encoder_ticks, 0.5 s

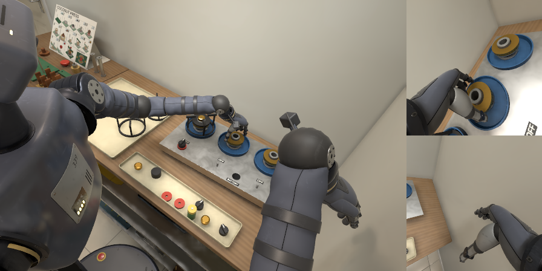R joints 85 18 -57 90 49 -103 55, 608 -59 432, 0 0 -100, 100 0 0, 96, tips 15 -12 123, 21 106 124, 4 106 125, -13 107 122, -28 104 102. L joints 21 45 -12 87 30 -68 30, 584 460 119, 0 0 -100, -93 -36 0, 60, tips 15 5 125, 15 -96 127, 6 -45 64, -10 -43 56, -22 -41 52. Torso joints 823. Base. Camera 323 -285 871, 10 70 -71, 99 -6 9
3016,2258,1401,3073,2610,872,2671,96,15,-12,123,21,106,124,4,106,125,-13,107,122,-28,104,102,2291,2563,1909,3038,2387,1279,2387,60,15,5,125,15,-96,127,6,-45,64,-10,-43,56,-22,-41,52,823,0,0,2048

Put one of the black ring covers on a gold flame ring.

3016,2258,1401,3072,2610,872,2670,96,15,-12,123,21,106,124,4,106,125,-13,107,122,-28,104,102,2119,2679,2081,3236,2425,1149,2529,68,15,10,124,15,-102,125,6,-44,72,-10,-39,64,-21,-39,58,823,0,0,2048
